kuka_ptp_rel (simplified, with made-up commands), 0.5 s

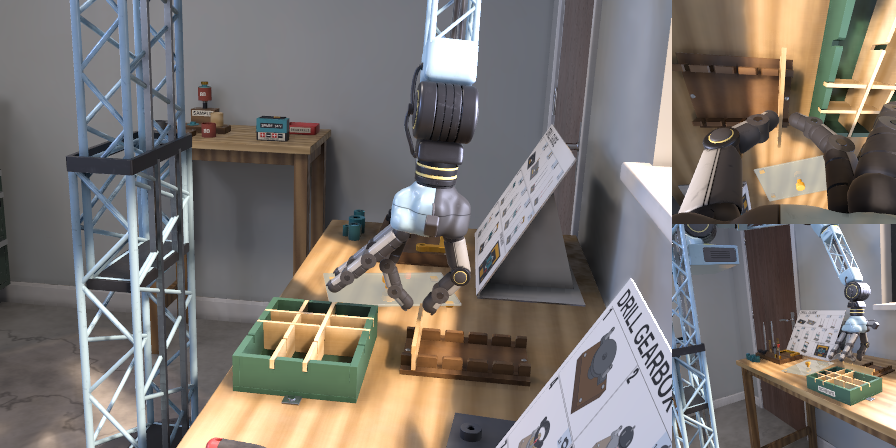R joints 22 79 -25 90 56 28 98, 533 -429 93, -8 0 -100, -100 -2 8, 13, tips 0 -19 176, 30 124 158, 0 17 178, -30 123 158. Torso joints 913. Camera 607 -1576 516, -17 95 -26, 98 18 2

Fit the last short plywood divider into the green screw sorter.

PTP_REL {A1 0.57, A2 1.28, A3 0.66, A4 -1.40, A5 0.38, A6 -0.41, A7 -0.17}
SET_ring({ring_x 0.0, ring_y 0.2, ring_z -0.9})
